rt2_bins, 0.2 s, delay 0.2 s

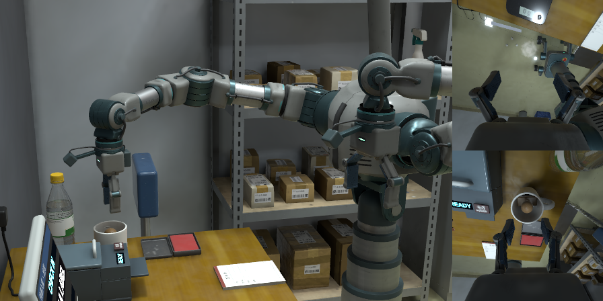R 653 -198 157, 0 0 -100, -5 -100 0, 52. L 345 360 310, 0 0 -100, 0 -100 0, 96. Base. Camera 1028 1151 694, -43 -86 -28, -89 45 0

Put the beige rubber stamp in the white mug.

0 110 127 134 128 128 128 0 128 128 128 128 128 128 0 128 128 128
